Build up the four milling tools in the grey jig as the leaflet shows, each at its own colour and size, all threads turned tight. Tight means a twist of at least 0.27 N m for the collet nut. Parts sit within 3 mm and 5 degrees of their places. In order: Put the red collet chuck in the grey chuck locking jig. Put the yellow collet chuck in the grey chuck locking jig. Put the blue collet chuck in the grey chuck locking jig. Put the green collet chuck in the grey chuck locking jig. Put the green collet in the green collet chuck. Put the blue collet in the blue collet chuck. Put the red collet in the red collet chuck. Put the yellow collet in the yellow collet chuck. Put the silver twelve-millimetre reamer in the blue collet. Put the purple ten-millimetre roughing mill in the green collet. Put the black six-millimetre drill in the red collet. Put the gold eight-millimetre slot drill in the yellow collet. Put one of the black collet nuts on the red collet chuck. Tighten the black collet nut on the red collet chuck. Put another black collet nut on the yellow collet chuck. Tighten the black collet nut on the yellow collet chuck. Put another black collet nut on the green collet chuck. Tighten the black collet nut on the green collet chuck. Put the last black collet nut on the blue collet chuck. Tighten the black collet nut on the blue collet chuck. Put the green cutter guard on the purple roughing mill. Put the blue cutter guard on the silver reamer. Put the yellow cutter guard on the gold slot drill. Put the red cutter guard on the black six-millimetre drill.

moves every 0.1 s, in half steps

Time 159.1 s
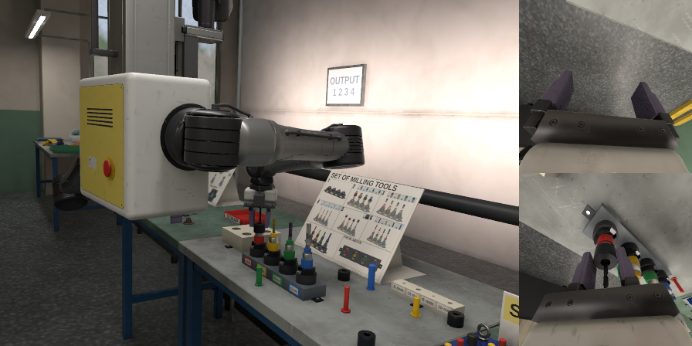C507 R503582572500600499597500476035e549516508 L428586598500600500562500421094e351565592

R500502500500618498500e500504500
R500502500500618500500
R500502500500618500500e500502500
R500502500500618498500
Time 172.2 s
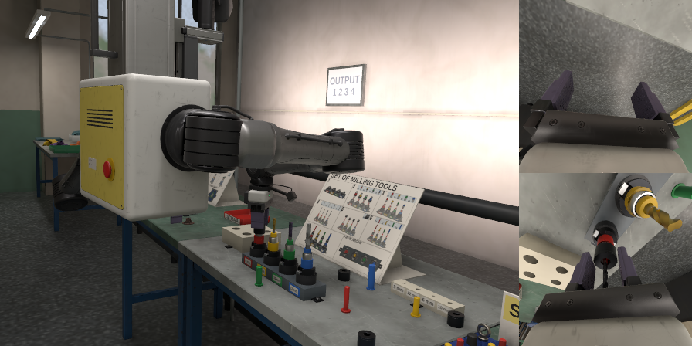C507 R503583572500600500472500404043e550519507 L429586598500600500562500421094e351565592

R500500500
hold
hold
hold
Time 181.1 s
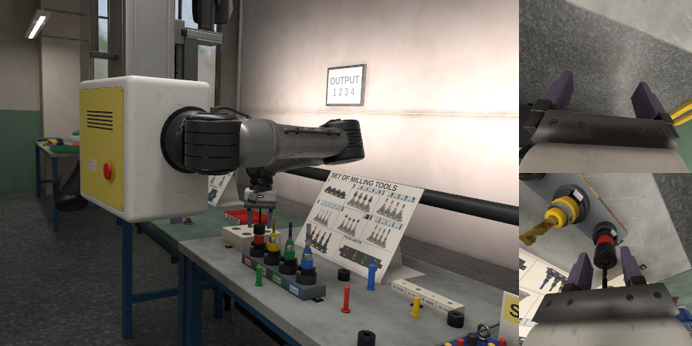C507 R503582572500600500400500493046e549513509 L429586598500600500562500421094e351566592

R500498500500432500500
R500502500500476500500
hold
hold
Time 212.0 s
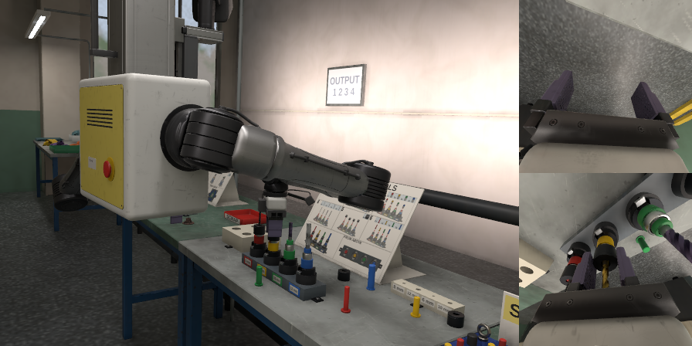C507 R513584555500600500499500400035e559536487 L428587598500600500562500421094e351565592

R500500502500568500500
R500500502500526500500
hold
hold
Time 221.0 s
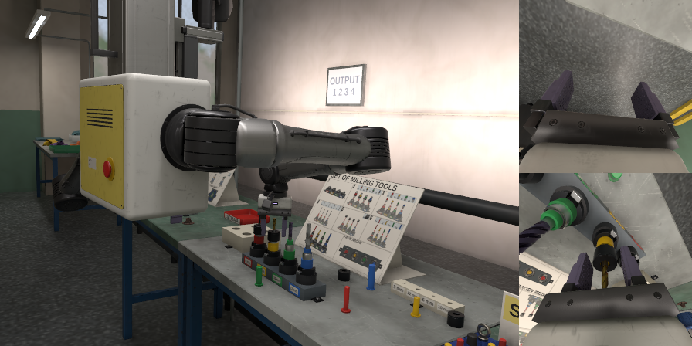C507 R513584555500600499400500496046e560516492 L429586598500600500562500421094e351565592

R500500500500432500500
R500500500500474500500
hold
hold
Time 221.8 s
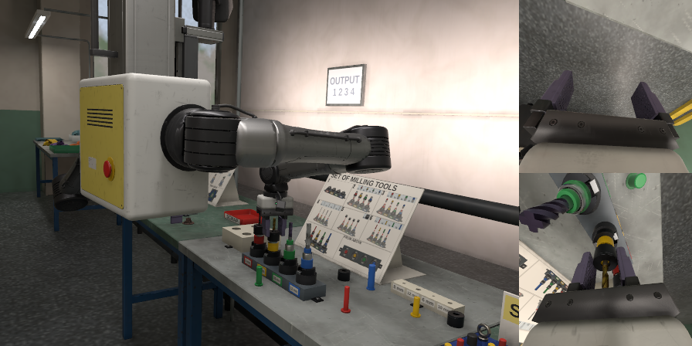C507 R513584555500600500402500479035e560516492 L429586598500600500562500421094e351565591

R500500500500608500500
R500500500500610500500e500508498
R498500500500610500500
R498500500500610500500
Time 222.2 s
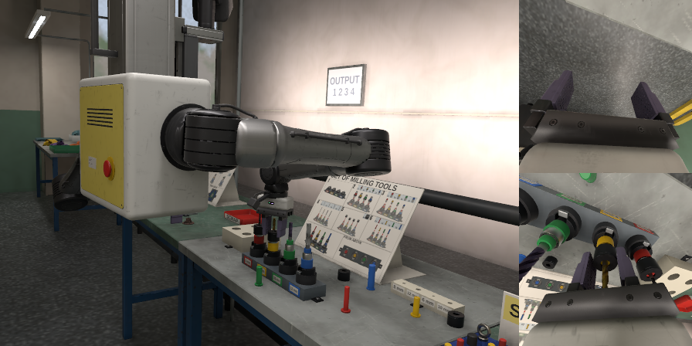C507 R513584555500600500417500556035e561518491 L429586598500600500562500421094e351565591

R498500500500612500500
R498500500500612500500e500510498
R498500500500612500500
R498500502500612500500
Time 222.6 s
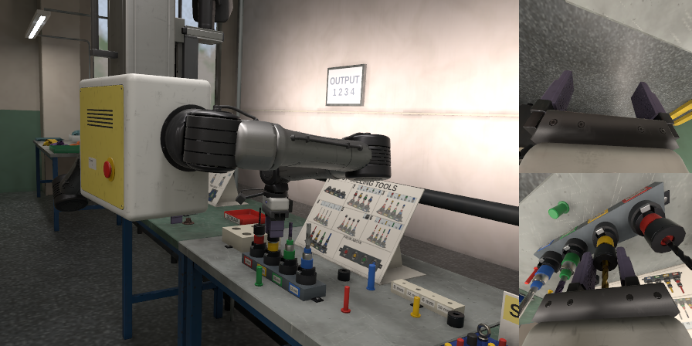C507 R513584555500600500485500599035e561521491 L429587598500600500562500421094e351566592

R498500502500612500500
R498500502500610502500e498512500
R498500502500610502500
R498500502500612500500
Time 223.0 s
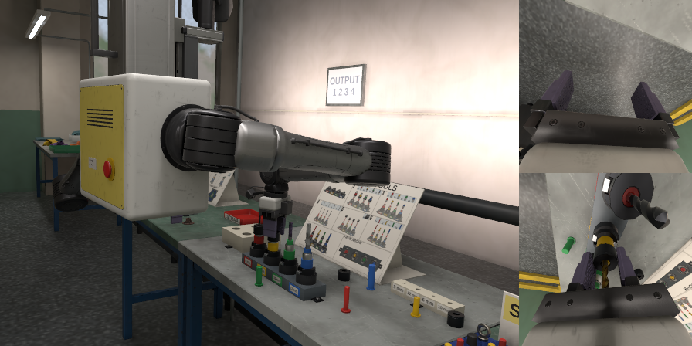C507 R513584555500600500563500578035e561524490 L429586598500600500562500421094e351565592

R498500502500612500500
R498500502502612502500e499516496
R498500502502610502500
R499500504500610500500
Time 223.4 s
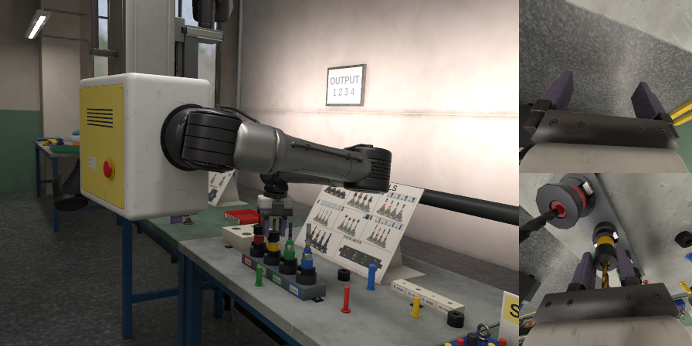C507 R513584554500600500600500507035e561528489 L429587598500600500562500421094e351565591

R499500504500612500500
R500500502502610500500e499516496
R500500502502594500500
R500500502502580500500
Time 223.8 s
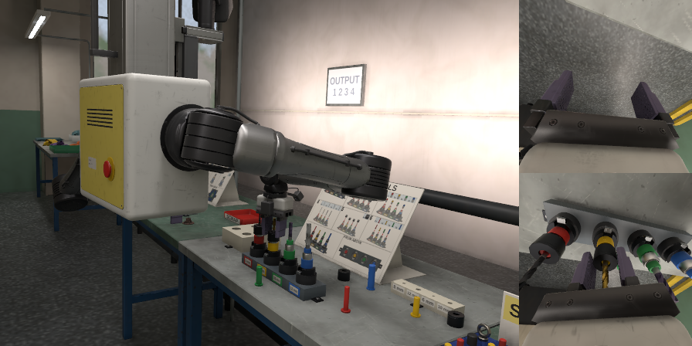C507 R513584554500600500576500435035e560531488 L429587598500600500562500421094e351565591

R500500502500572500500
R500500502500570502500
R500500502500572500500
R502500502500574500500e498510498
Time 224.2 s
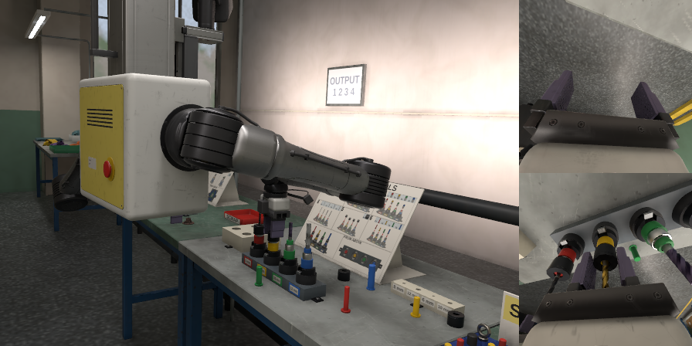C507 R513584555500600500533500406036e559535488 L429587598500600500562500421094e351565592

R500500502500572500500
R500500502500572500500
R500500502500574500500
R500500502500570500510
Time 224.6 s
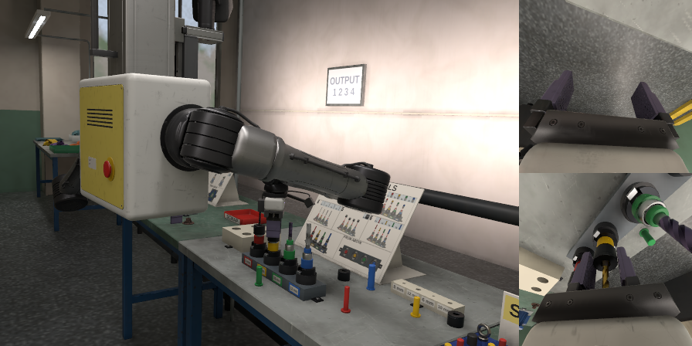C507 R513584555500600500482500402036e559538487 L428587598500600500562500421094e351565592

R500500500500544498500
hold
hold
R500500500
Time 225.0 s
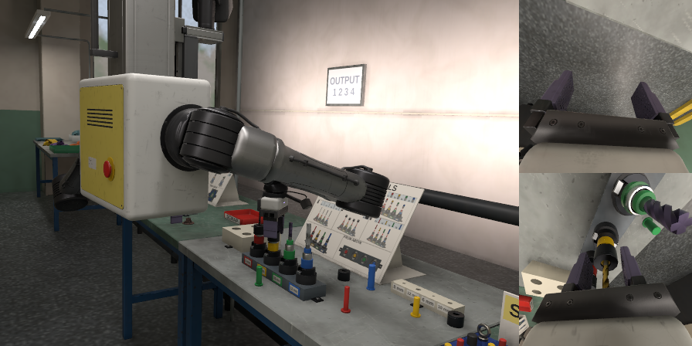C507 R513584555501600500463500407046e558539487 L428586599500600500562500421094e351565592

hold
hold
hold
Re506478503
Re513448507
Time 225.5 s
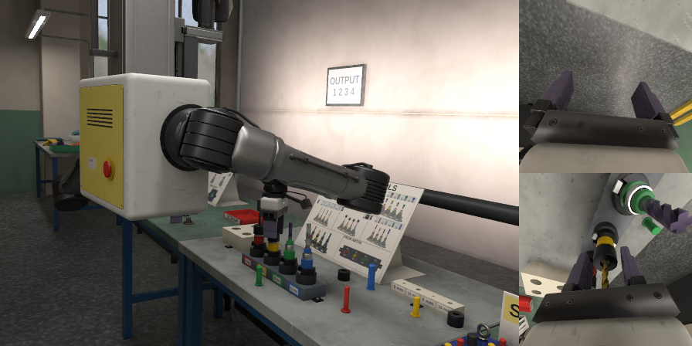C507 R513584555501600500463500407046e559538487 L428586598500600500562500421094e351565592

Re514426513
Re509424516
Re505424515
Re498424520
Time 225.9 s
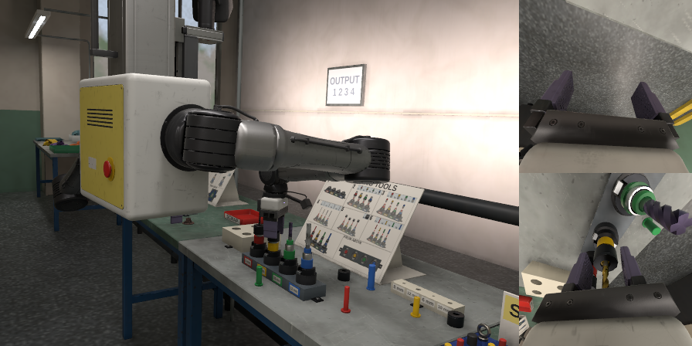C507 R513584555501600500463500407046e561522491 L428586598500600500562500421094e351565592

Re494422521 Le498500500
Re490422521
Re488438518
Re492464511
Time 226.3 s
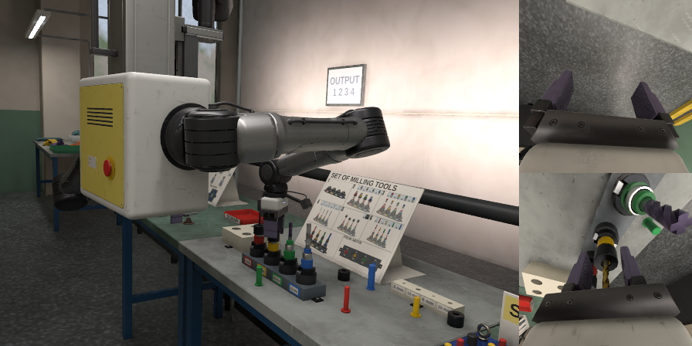C507 R513584555501600500463500407046e559506495 L429587599500600500562500421094e351565591

hold
hold
hold
hold
R500488500
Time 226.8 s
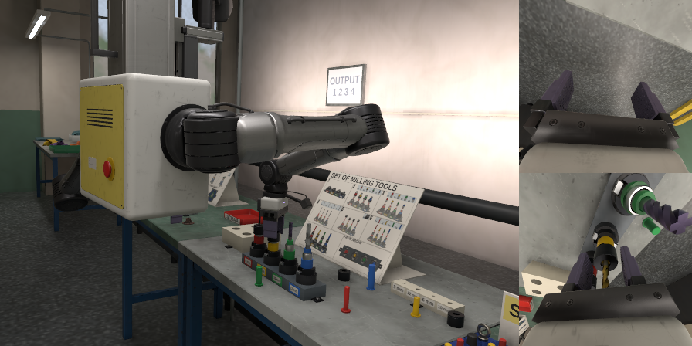C507 R513584555501600500463500407046e558505496 L429586598500600500562500421094e351565592

R500470500
R500448500
R502434500
R502436498
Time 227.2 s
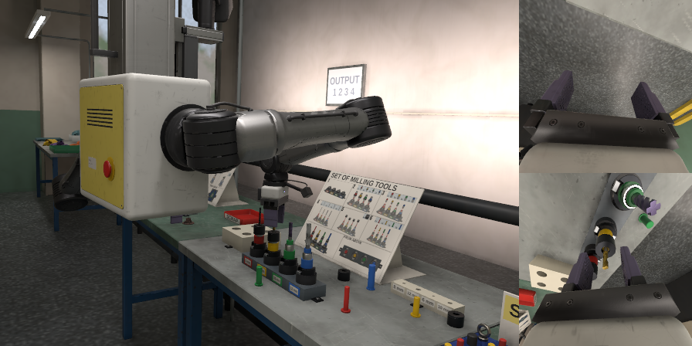C507 R513574555501600500463500407046e559499494 L428586598500600500562500421094e351565592

R507448495500498502512
R523462484500494502500e512472470
R545472468500488500500
R573482449500482500500
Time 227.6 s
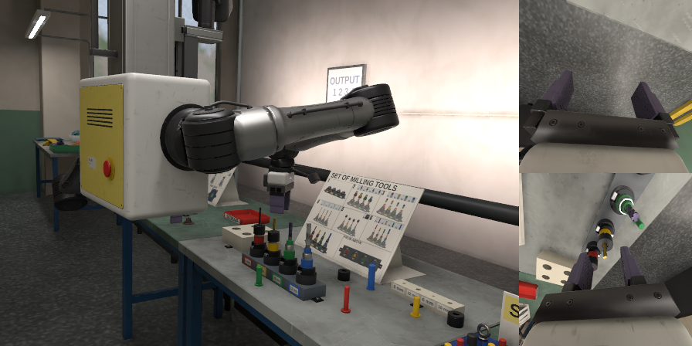C507 R518565551500600500468500405047e562493487 L428586599500600500562500421094e351565591

R593490436500476500500
R603496428500468500500
R603500426500464500500e529502389
R603500426500462500500e520502392
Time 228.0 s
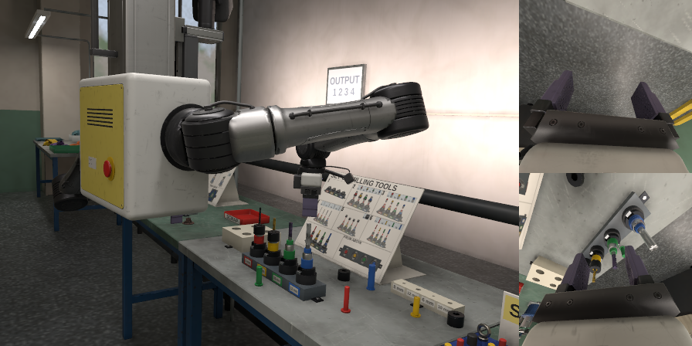C507 R539564536500600501489500401058e569494464 L429587598500600500562500421094e351565591

R605500426498460500500e513504397
R607500427498456500500
R605500426500454500500
R606500424500454498500
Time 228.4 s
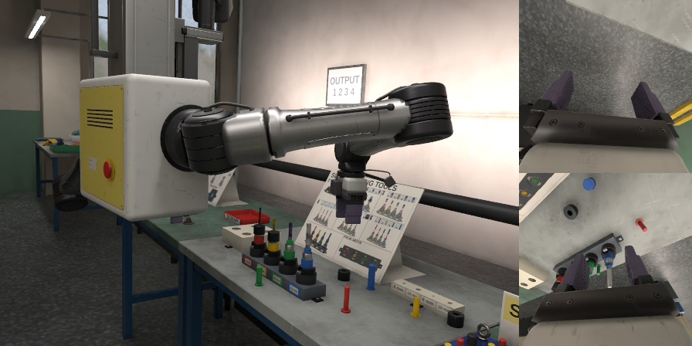C507 R562564521499600500521501402058e571496442 L429586599500600500562500421094e351566592

R606502424500452498500e494512422
R605500426498452500500e491506429
R603500428498454500500e490506443
R596500433500456500500
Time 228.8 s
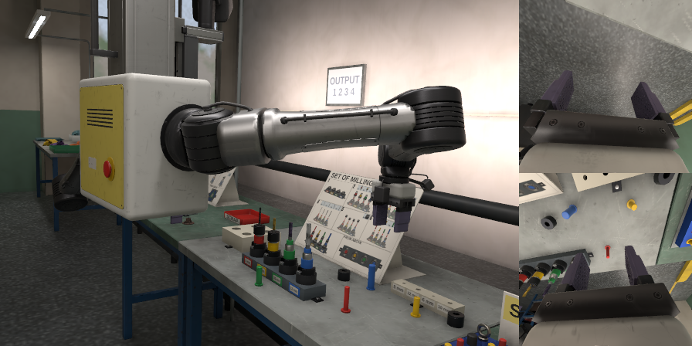C507 R584564504499600500553500415058e570499426 L429587598500600500562500421094e351565591

R589500439500460498500
R577504447500468498500
R565508455500472500500
R558518460498474500500
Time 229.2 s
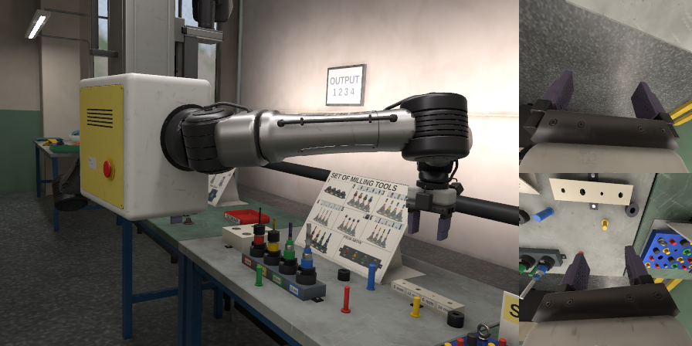C507 R601565492499600501573501431058e568502420 L428587598500600500562500421094e351565591

R552528463498478498500
R544540470500480498500e500514498
R537552474500480500500e503514507
R532566480500478500500
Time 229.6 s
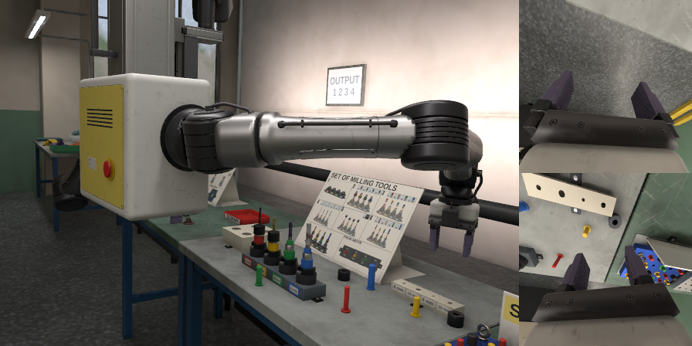C507 R611573485499600500583501444058e568505420 L429587598500600500562500421094e351565592

R526576482500478498500
R519584485500480498500
R512586490500482500500
R507576495500484500500
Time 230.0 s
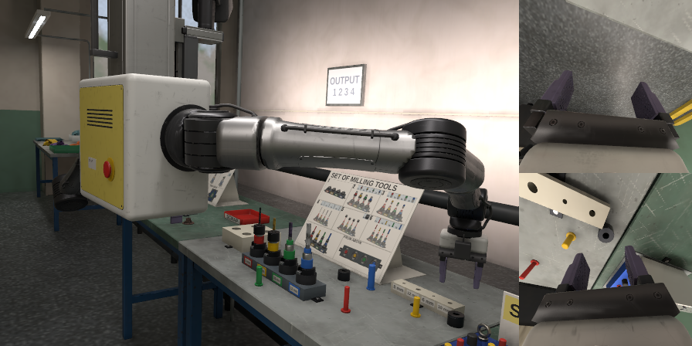C507 R616591482499600500590501457058e570513423 L428586598500600500562500421094e351565592

R504562499500488498500
R502544500500494498500e503516515
R500530500500498500500e502506513
R500516500
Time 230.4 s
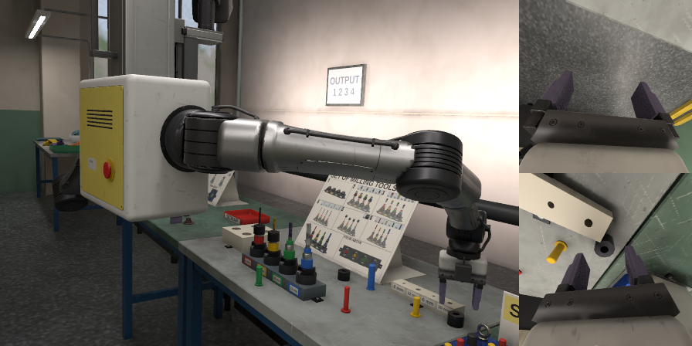C507 R616601482500600500593500463058e570517426 L428586598500600500562500421094e351565592

R500510500
hold
hold
hold
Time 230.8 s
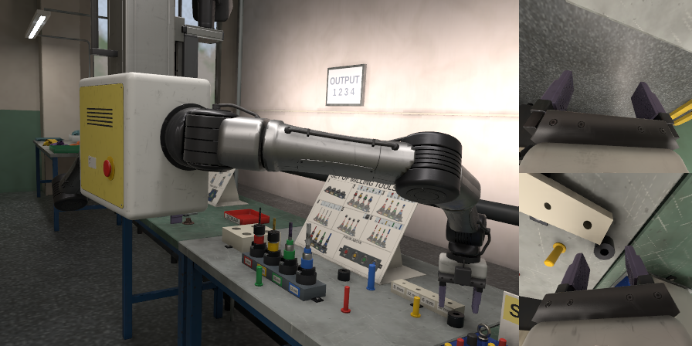C507 R616602482500600500593500463058e570518426 L428587598500600500562500421094e351565591

hold
R500508500500490500500
R498518502500484500500
R497528504500486500500
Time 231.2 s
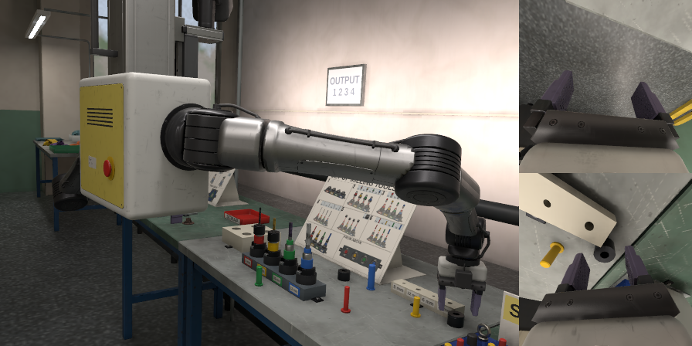C507 R616605482500600500595500470058e570519427 L429587598500600500562500421094e351565591

R498530502500490500500
R498526500
R500516500
hold
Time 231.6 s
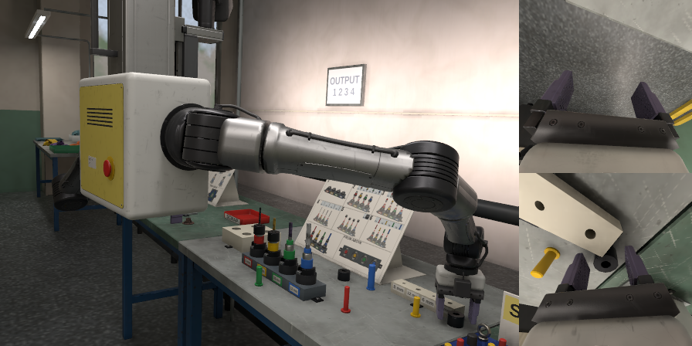C507 R616610483500600500596500473058e570522429 L428586598500600500562500421094e351565591

R500502500
R500500500500500498465
hold
R500500498500500500500
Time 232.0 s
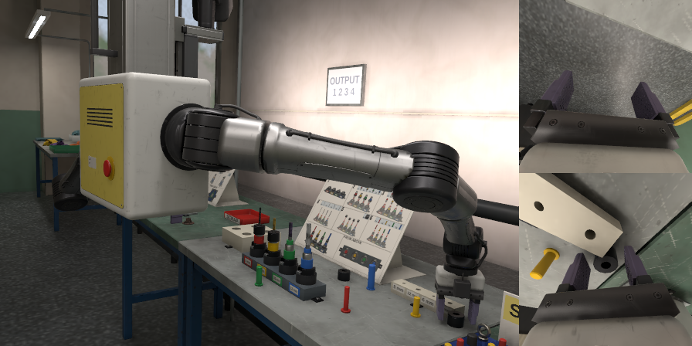C507 R616610483500600500596500473052e570522429 L428586598500600500562500421094e351565591

hold
R500500500
hold
hold
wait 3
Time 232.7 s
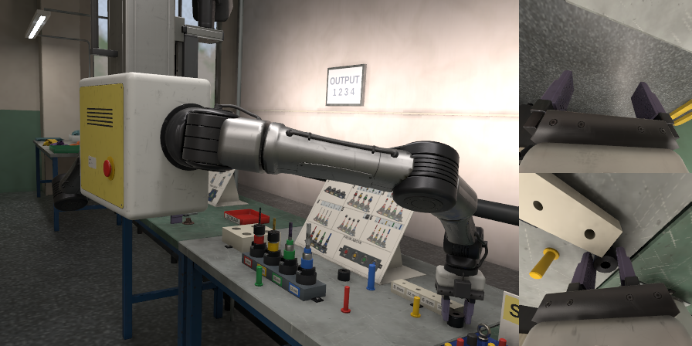C507 R616610482500600500596500473035e570522429 L428587598500600500562500421094e351565591

R500486500
R500468500500496500500
R500440500500482500500
R500416502500464500500
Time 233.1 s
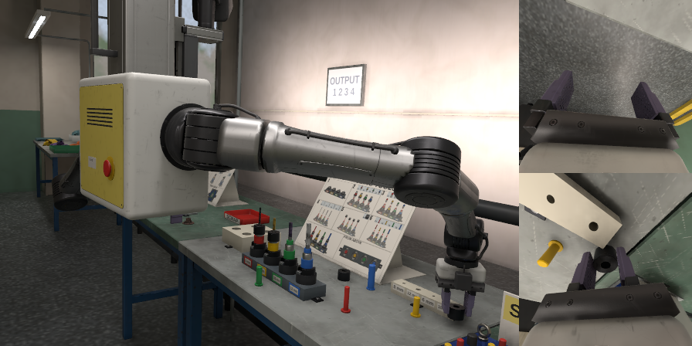C507 R615603482500600500598500478035e570519426 L428586599500600500562500421094e351565591

R495396505500448500500e497448473
R491388506500436500500e494446477
R484390509500430502500
R479400512500428502500
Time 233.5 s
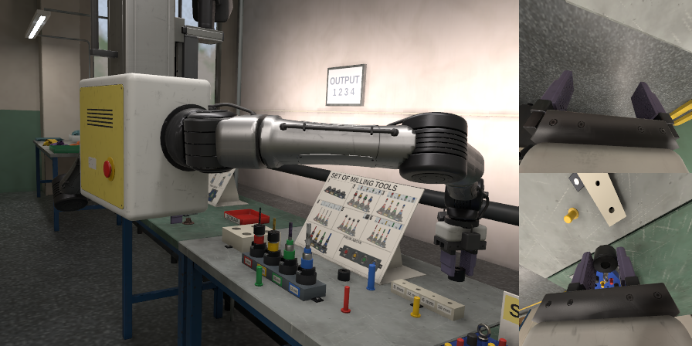C507 R613580484500600500597500522035e569509420 L429587598500600500562500421094e351565591

R473414515500432500500
R468426518500434500500
R463440522500438500500e497476495
R459452525500442500500e498478500
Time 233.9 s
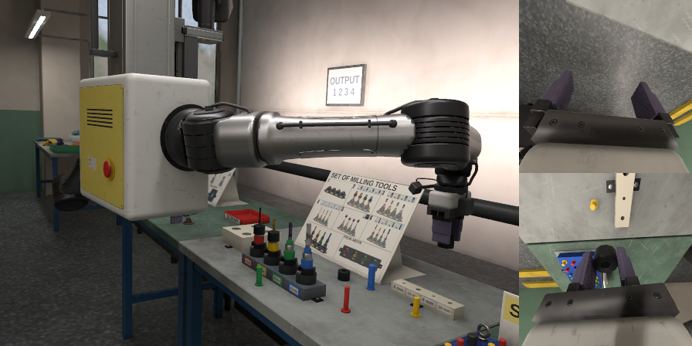C507 R607564488500600501575499566035e568503417 L428587598500600500562500421094e351565592

R454466528500444502500e499482504
R447476533500442502500
R436486539500432500500
R424496545500422500500
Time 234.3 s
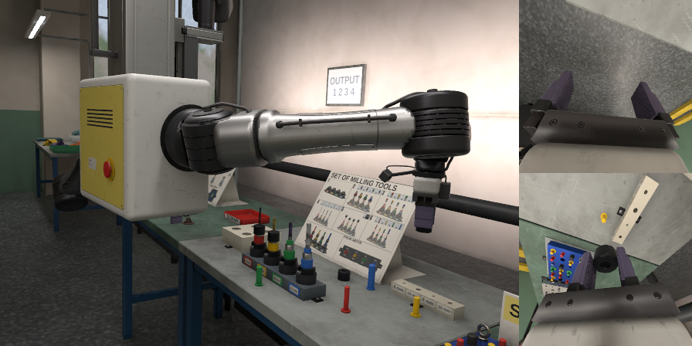C507 R595558495500600500538500593035e568500418 L429586598500600500562500421094e351565592

R417500550500414500500e507492528
R413500553500408500500
R411498552500406500500
R411500552500406502500
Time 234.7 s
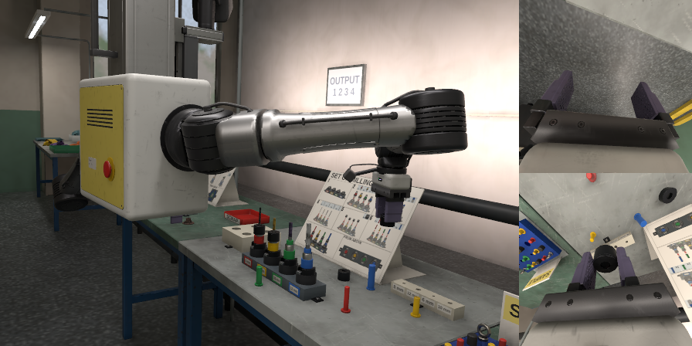C507 R577558505500600500472500596035e569499425 L429586598500600500562500421094e351565592

R408500556500406502500e510490555
R406500556500408500500e508488565
R401500559500408500500e507488572
R399500560500408502500
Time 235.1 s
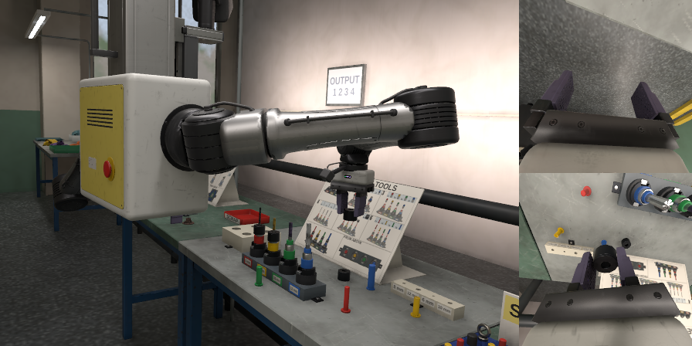C507 R556558518500600500416501555035e571497439 L429587598500600500562500421094e351565592

R399498562500412502500
R399500560502420500500
R408504554502434500500e492496588
R420508546500448500500
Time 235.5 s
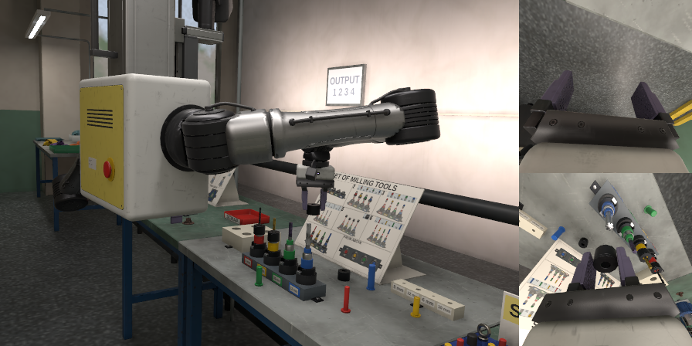C507 R535559530500600500400500499035e571497458 L428586599500600500562500421094e351565592

R436512537500462502500
R450516529500472502500
R470520517500484500500
R486522510
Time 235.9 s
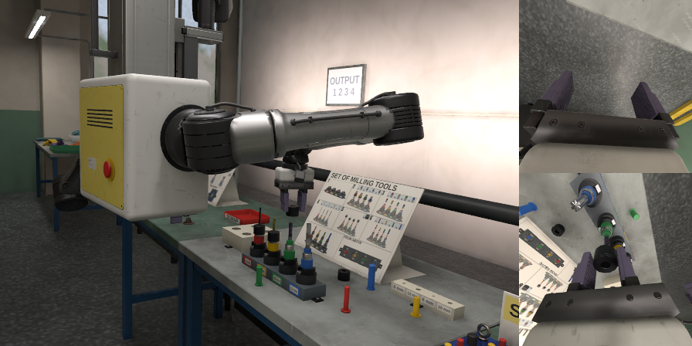C507 R524562537500600499403500476035e568499471 L428586599500600500562500421094e351565592

R497516504502498500500
R500510500
hold
hold
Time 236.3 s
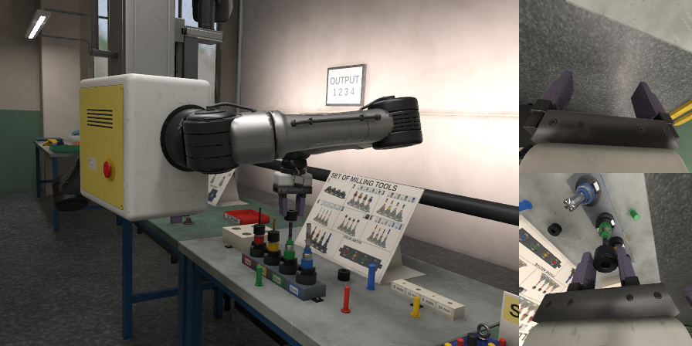C507 R523565537500600500403500475035e569500471 L428586598500600500562500421094e351565592

hold
R500510502
R502520502
R500530502
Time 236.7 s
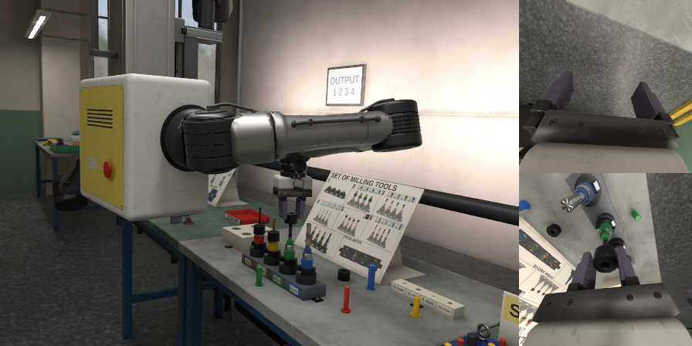C507 R524568537500600500403500475035e569502472 L428587598500600500562500421094e351565592

R500536500
R500538500e499516508
R500536500
R500536500
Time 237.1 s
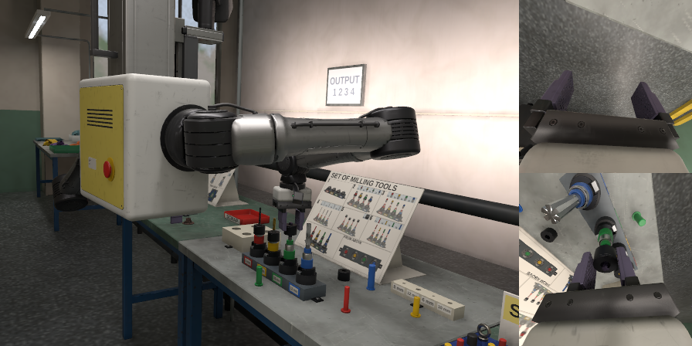C507 R524576537500600500403500475035e569506473 L429586598500600500562500421094e351565592

R500536500
R500534498
R500528498
R500518500
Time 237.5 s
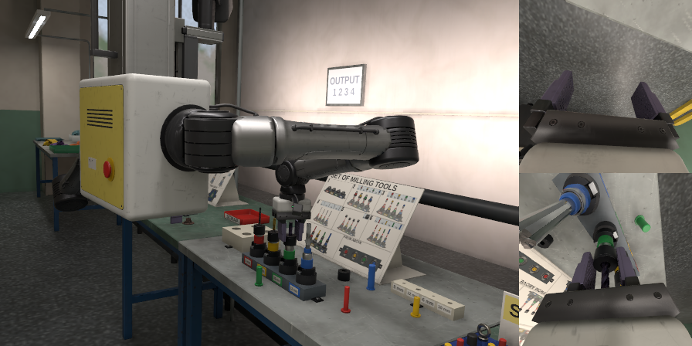C507 R524583537500600500403500475035e568510474 L428586598500600500562500421094e351565592

R500510502
R500506500
hold
hold
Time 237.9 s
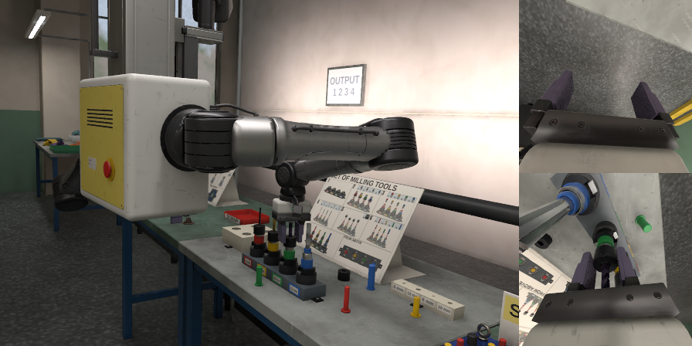C507 R524583538500600500403500476035e568511474 L428586599500600500562500421094e351565592

R500502498498548500500
R500502498498598500500
R500502498500618500500e501512496
R500502498500618500500
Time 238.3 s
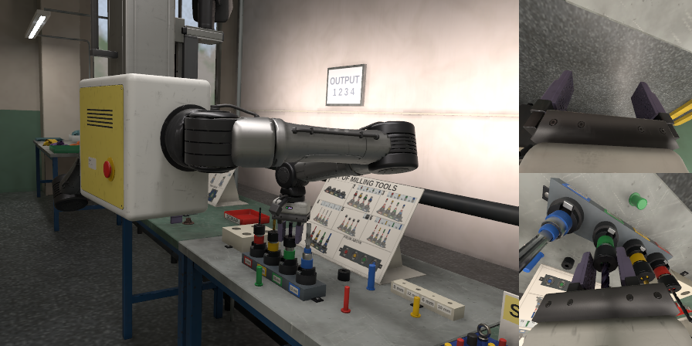C507 R524583538500600500409500541035e569513473 L428586599500600500562500421094e351565592

R500502498500618500500
R500502498500618500500
R500502498500618500500e501510496
R498502500500618500500
